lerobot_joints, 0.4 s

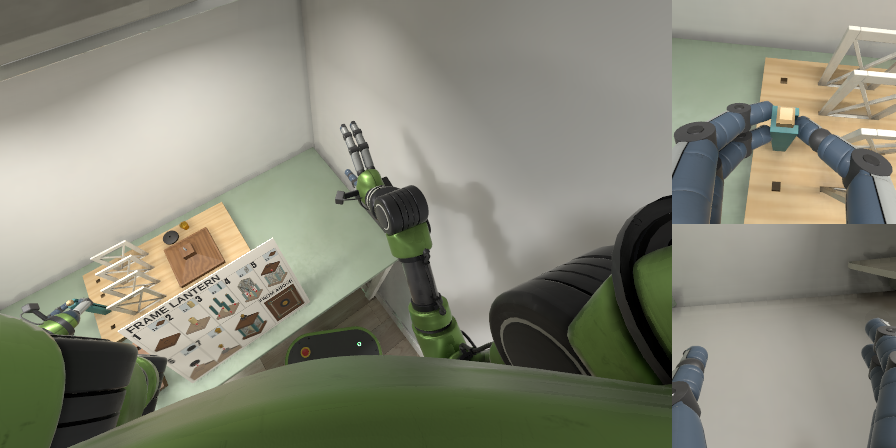R joints -15 -14 140 0 -80 0, 529 -100 445, 96 25 -8, 7 2 100, 126, tips 0 -75 146, 12 74 147, -12 74 147. L joints 80 18 65 56 -97 19, 336 708 152, 64 32 -70, 45 -89 0, 14, tips 0 16 145, 12 -16 146, -12 -16 147. Torso joints 793. Base. Head -8 64. Camera 93 -6 977, 43 -6 -90, -14 -99 0
{"right_j1.pos": -15.1, "right_j2.pos": -13.8, "right_j3.pos": 140.0, "right_j4.pos": -0.2, "right_j5.pos": -80.4, "right_j6.pos": 0.3, "right_grip.pos": 100, "right_thumb_x.pos": 0.0, "right_thumb_y.pos": -74.9, "right_thumb_z.pos": 145.6, "right_index_x.pos": 11.5, "right_index_y.pos": 73.7, "right_index_z.pos": 146.7, "right_middle_x.pos": -11.5, "right_middle_y.pos": 73.7, "right_middle_z.pos": 146.7, "left_j1.pos": 80.4, "left_j2.pos": 17.5, "left_j3.pos": 65.3, "left_j4.pos": 56.0, "left_j5.pos": -97.2, "left_j6.pos": 18.7, "left_grip.pos": 11, "left_thumb_x.pos": 0.0, "left_thumb_y.pos": 15.5, "left_thumb_z.pos": 145.2, "left_index_x.pos": 11.5, "left_index_y.pos": -16.1, "left_index_z.pos": 146.2, "left_middle_x.pos": -11.5, "left_middle_y.pos": -15.8, "left_middle_z.pos": 147.0, "t1.pos": 792.5, "forward.pos": 0.0, "left.pos": 0.0, "turn_left.pos": 0.0, "pan.pos": -7.9, "tilt.pos": 64.0}

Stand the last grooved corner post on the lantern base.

{"right_j1.pos": -15.1, "right_j2.pos": -13.8, "right_j3.pos": 139.9, "right_j4.pos": -0.2, "right_j5.pos": -80.4, "right_j6.pos": 0.3, "right_grip.pos": 100, "right_thumb_x.pos": 0.0, "right_thumb_y.pos": -74.8, "right_thumb_z.pos": 145.6, "right_index_x.pos": 11.5, "right_index_y.pos": 73.6, "right_index_z.pos": 146.8, "right_middle_x.pos": -11.5, "right_middle_y.pos": 73.6, "right_middle_z.pos": 146.8, "left_j1.pos": 79.3, "left_j2.pos": 18.2, "left_j3.pos": 71.9, "left_j4.pos": 49.5, "left_j5.pos": -103.1, "left_j6.pos": 12.8, "left_grip.pos": 0, "left_thumb_x.pos": 0.0, "left_thumb_y.pos": 3.3, "left_thumb_z.pos": 140.6, "left_index_x.pos": 11.5, "left_index_y.pos": -7.2, "left_index_z.pos": 143.4, "left_middle_x.pos": -11.5, "left_middle_y.pos": -3.3, "left_middle_z.pos": 143.0, "t1.pos": 792.5, "forward.pos": 0.0, "left.pos": -0.1, "turn_left.pos": 0.0, "pan.pos": -7.9, "tilt.pos": 63.9}
